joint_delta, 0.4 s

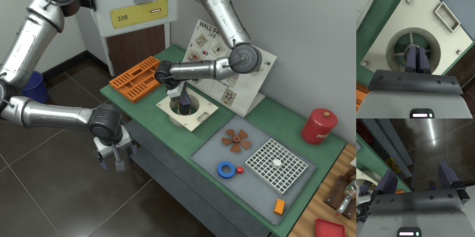R joints 51 48 -66 111 -116 91 49, 463 -231 228, 2 2 -100, 15 -99 -2, 94. L joints 63 12 -133 124 41 -104 5, 228 124 102, 32 42 -85, 79 -61 0, 6. Torso joints 557. Base. Camera 945 -237 958, -58 26 -77, 41 91 0

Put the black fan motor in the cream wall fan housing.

L490499493480488513495497 B500500500
